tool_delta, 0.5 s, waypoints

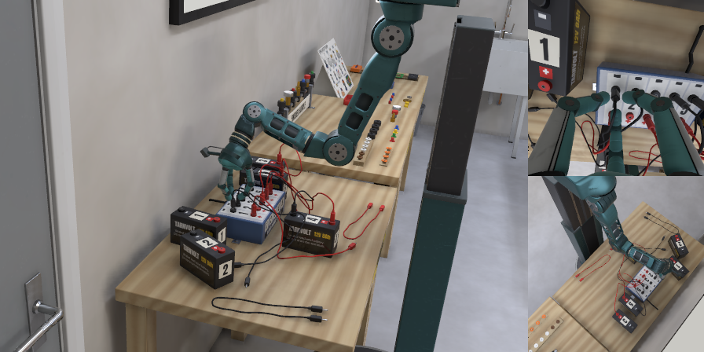R -41 760 1637, 0 100 0, 65 0 76, 24, tips 0 -20 152, 17 10 152, -18 10 152. Base. Camera 888, 3 39 92, 100 -6 0

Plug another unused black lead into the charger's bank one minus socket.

R501499500500500500487t500508500i494497500m507496500 B500500500
